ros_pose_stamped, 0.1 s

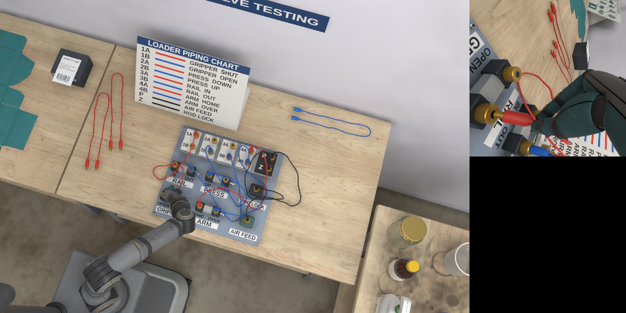R 469 -129 99, 55 -14 -83, 25 97 0, 0, tips 13 34 106, 13 46 106, 5 36 57. Base. Camera 109 -419 1957, 28 7 -96, 30 -95 2
pose: {position: {x: 0.4695, y: -0.1288, z: 0.0994}, orientation: {x: 0.119, y: 0.948, z: -0.038, w: 0.293}}
gripper: {position: 0.0000}
thumb: {thumb_x: 0.0126, thumb_y: 0.0337, thumb_z: 0.1056}
index: {index_x: 0.0134, index_y: 0.0461, index_z: 0.1062}
middle: {middle_x: 0.0054, middle_y: 0.0364, middle_z: 0.0572}
base: {forward: 0.0000, left: 0.0000, turn_left: 0.000}

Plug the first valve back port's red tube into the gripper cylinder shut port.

pose: {position: {x: 0.4690, y: -0.1286, z: 0.0950}, orientation: {x: 0.119, y: 0.948, z: -0.038, w: 0.292}}
thumb: {thumb_x: 0.0127, thumb_y: 0.0421, thumb_z: 0.1031}
index: {index_x: 0.0151, index_y: 0.0347, index_z: 0.1023}
middle: {middle_x: 0.0054, middle_y: 0.0369, middle_z: 0.0569}
base: {forward: -0.0001, left: 0.0000, turn_left: 0.000}
